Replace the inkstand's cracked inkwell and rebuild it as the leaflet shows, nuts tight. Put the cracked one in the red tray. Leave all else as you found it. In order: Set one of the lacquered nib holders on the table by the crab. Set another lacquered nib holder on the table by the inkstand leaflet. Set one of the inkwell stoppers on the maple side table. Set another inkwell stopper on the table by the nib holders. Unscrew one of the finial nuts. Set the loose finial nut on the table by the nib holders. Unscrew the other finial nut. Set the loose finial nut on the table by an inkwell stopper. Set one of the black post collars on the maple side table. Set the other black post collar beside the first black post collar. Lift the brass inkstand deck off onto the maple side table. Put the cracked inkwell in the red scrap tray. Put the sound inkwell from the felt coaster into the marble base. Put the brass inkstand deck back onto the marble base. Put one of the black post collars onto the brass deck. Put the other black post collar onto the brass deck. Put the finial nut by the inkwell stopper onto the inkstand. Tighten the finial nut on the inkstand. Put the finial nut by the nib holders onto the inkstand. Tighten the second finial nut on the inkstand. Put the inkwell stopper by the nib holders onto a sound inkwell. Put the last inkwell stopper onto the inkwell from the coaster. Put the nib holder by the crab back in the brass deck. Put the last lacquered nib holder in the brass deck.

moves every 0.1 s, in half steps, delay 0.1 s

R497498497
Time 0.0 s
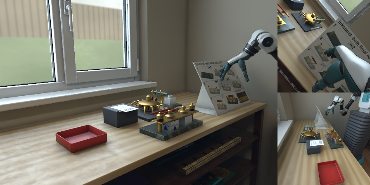C509 R619531525500600500413500549096t515488623i521606624m504606625r487607622l472604602e700533497

hold
Ri501500500r500489501l500498501
Ri502500500m501500500r500458494l502476507
Rm502500500r502437467l506446496
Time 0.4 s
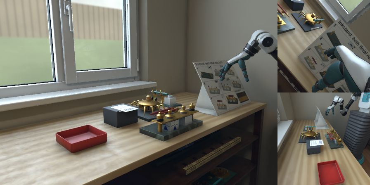C509 R619532525500600500413500549096t515488623i522605624m504606625r487598623l472602604e700533497

Rm502500500r503451448l507440468
Ri501500500l505464455
Rl501491466
Rl500501485
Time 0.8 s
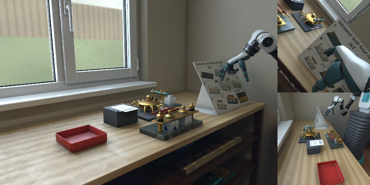C509 R619532525500600500413500549096t515488623i523605624m506606625r490539572l479537569e700533497

Rt500501500i500499500m500499500r500501495l500501494
R496500501499506498500t500512501i500485501m500488500
R491504506499512498500i500485501
R485508512497520497500t500514501i500488500m500488500
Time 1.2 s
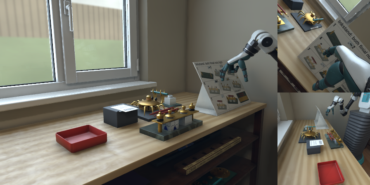C509 R619532525501600499414501551087t515495624i524595626m506599625r490540566l479539560e699534496

R480510518497526495500t500512500i500489500m500488500
R480512518497526495500t500513500i500488500m500488500
R483510515497524495500t500513500i500488500m500488500
R492506508497516497500t500511500i500488500m500488500
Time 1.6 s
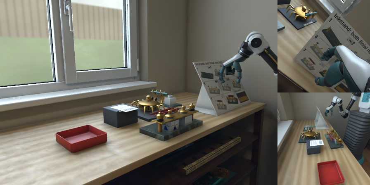C509 R616535529503600496424505564056t515511624i524580625m506584625r490540566l479539559e685539488

R497500503t500510500i500488500m500488500
Rt500509500i500488500m500488500
Rt500509500i500494500m500488500
Rt500510500i500495500m500494500
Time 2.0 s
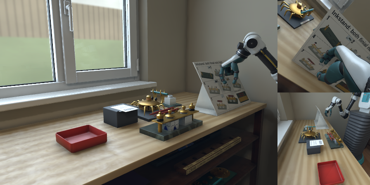C509 R615535530504600495427506568028t515524625i524565626m506568626r490540566l479539559e681539486

Rt500504500m500495500
Rt500504500m500498500
R499496496t501509497i499495498m500494498r500500499l500500499
R498494494t500502500i500499500m500499500r499500500l501500500
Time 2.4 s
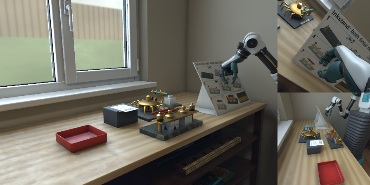C509 R615535530504600495427506568015t515531625i524562626m506562626r490540566l479539559e681539486

Ri500501500m500501500r500501500
Rr500500501l500500501
hold
hold
Rr500500499 B500502501
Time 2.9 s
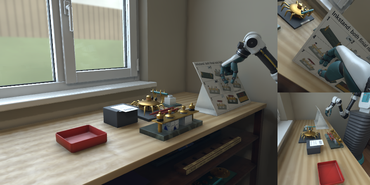C509 R615535529504600495427506568014t515532625i523561625m506561625r490540567l479539560e680539486

B500509503
B500520506
B499531510
B499541514
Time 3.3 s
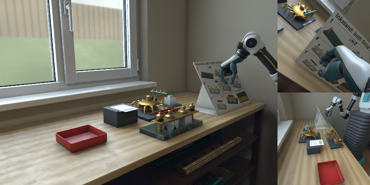C509 R612535525504600495426506567014t515532625i523561625m506562625r490540566l478539560e677540482

B498549517
B498557519
B498562520
B498566522
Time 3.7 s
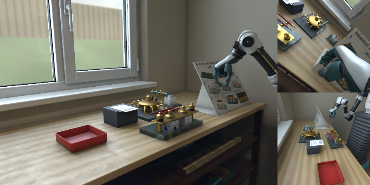C509 R596535503504600495423506564014t515532625i523561625m506562625r490540566l478539560e665540465

B498569523
B498569523
B498569523
B497566522
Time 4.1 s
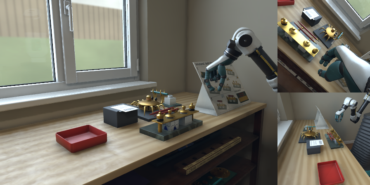C509 R578535473505600496419506559014t515532625i523561625m506562625r490540566l478539560e650539441

B498561520
B498554518
B499546516
B499537512
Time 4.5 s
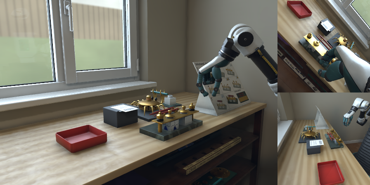C509 R564535446505600496416506554014t515532625i523561625m506562625r490540566l478539560e638539418

B499528509
B499517506
hold
hold
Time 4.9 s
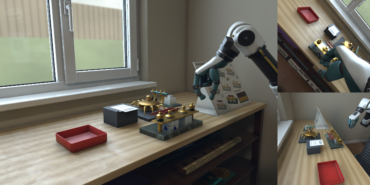C509 R559535434505600496415506552014t515532625i523561625m506562625r490540566l478539560e632539406

hold
hold
hold
hold
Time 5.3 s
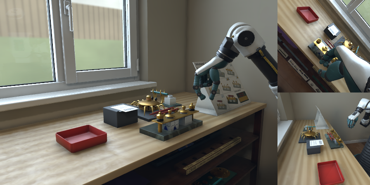C509 R559535436505600496415506552014t515532625i523561625m506562625r490540566l478539560e632539406

hold
hold
hold
R499500498
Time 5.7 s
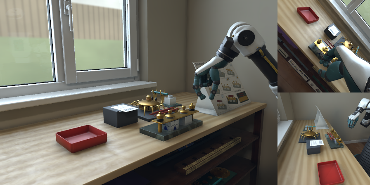C509 R559535435505600496415506552014t515532625i523561625m506562625r490540566l478539560e631539406

R499510496e503512503
R499520496e503524505
R501524496e503528510
R499510498e501518510
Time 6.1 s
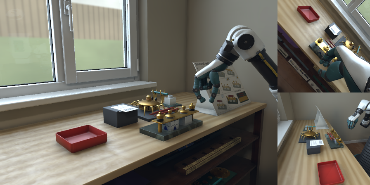C509 R559538435505600496415506552014t515532625i523561625m506562625r490540566l478539560e632542405

hold
hold
hold
hold
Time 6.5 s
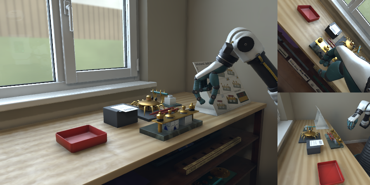C509 R559539435505600496415506552014t515532625i523561625m506562625r490540566l478539560e631544406

hold
R481502522500504500500
R461506549499508498500
R444508572499512496500
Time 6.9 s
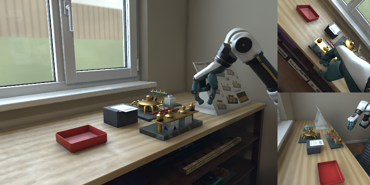C509 R557539437505600496416506553014t515532625i523561625m506562625r490540566l478539560e631544407

R436510581499514498500
R435510583499514498500
R435512583499514498500
R435510583499514498500
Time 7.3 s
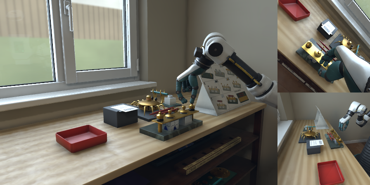C509 R545542454507600494421509560014t515532625i523561625m506562625r490540566l478539560e623538417

R435510583499514498500
R435508583500514500500
R436510581500514500500
R443508573502512499500
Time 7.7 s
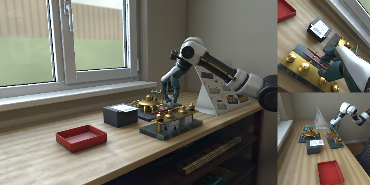C509 R531545471508599491427512568014t515532625i523561625m506562625r490540566l478539560e610530423

R454506560501510498500
R472502536502506499500
hold
hold
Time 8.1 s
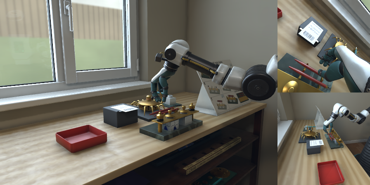C509 R523547481509599490431513572014t515532625i523561625m506562625r490540566l478539560e598522426

hold
hold
R508514492
R517530487
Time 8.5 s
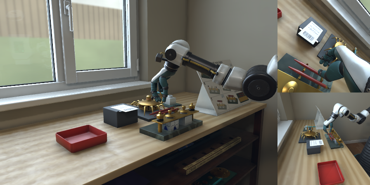C509 R523547481508599491431512572014t515532625i523561625m506562625r490540566l478539560e598522425

R518538489
R511534493
R505532497
R503528495
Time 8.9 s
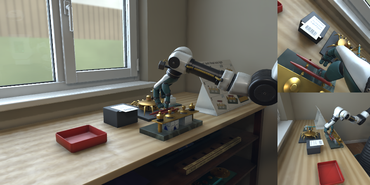C509 R526554480508599491431512572014t515532625i523561625m506562625r490540566l478539560e603526424

R501516498
hold
hold
Rt500505500i500496500m500495500
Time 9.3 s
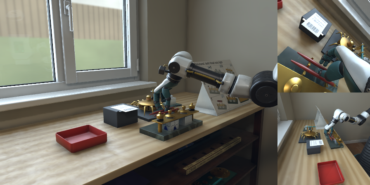C509 R526558480508599491431512572014t515533625i523561625m506562625r490540566l478539560e603527423

hold
Rt500506500i500496500m500495500
R499496498t500500499i500496500m500499500
Rt500504499i500499500m500499499
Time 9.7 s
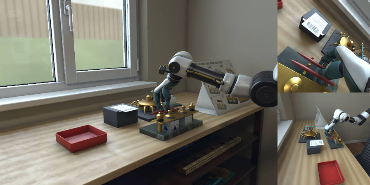C509 R526558480508599491431512572008t515535625i524558625m506558626r490540566l478539560e603527423

Rt500509497i500498499m500497498r500500499l500500498
R501492498t501511497r500500497l501500497
R501476498i499498499m500497499
R502460501t501509498i499497499r500500497l501501497
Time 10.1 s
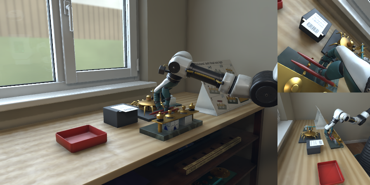C509 R526558480508599491431512572007t515536625i524558625m506558625r490540564l479539558e603527423

R514454515502502501500t501508498r500500497
R527458532502506501500m500495498r500500497l500500498
R548476556502510501500r500500497l500500498
R558490572505512503500
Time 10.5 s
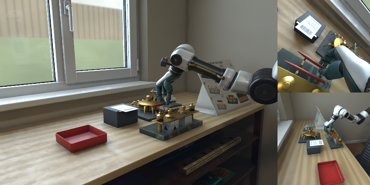C509 R529550484507599492433511574007t515536625i524558625m507558625r490540560l479540555e605525427

R567506582505514505500
R567514582505516505500r500501499l500501499
R567524582505516505500
R563532576507514504500
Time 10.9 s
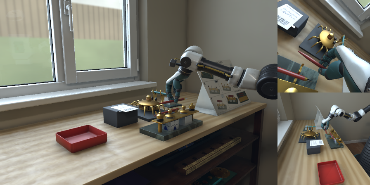C509 R542552501504600494441507580007t516536625i524558625m507558625r490540559l478541553e616523436

R560546573507514504500r499501499
R554556564507514504500
R539564548505514503500
R526566528505510503500
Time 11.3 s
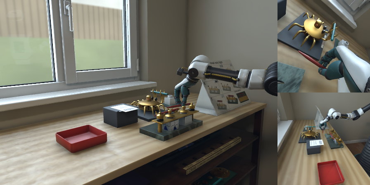C509 R553562515501600498448502586007t516536625i524558625m507558625r490541558l478541553e624521441

R511554512
R506536500502502501500
R501514498
hold
